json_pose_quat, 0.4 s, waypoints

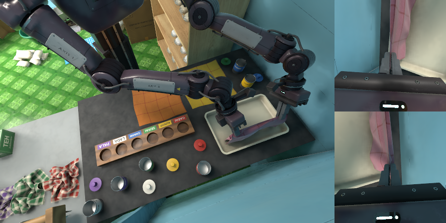R 646 70 119, 58 2 -81, 77 -35 54, 3. L 726 247 118, 44 -33 -84, -76 35 -54, 3. Base. Camera 621 -205 693, -36 23 -91, 68 73 -8
{"right": {"position": [0.646, 0.070, 0.119], "rotation": [0.166, 0.779, 0.548, 0.256], "gripper": 0.003}, "left": {"position": [0.726, 0.247, 0.118], "rotation": [0.103, -0.502, 0.816, -0.268], "gripper": 0.003}, "base": [0.000, 0.000, 0.000]}

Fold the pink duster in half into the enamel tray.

{"right": {"position": [0.625, 0.079, 0.103], "rotation": [0.178, 0.777, 0.545, 0.261], "gripper": 0.000}, "left": {"position": [0.706, 0.256, 0.102], "rotation": [0.111, -0.501, 0.812, -0.277], "gripper": 0.000}}
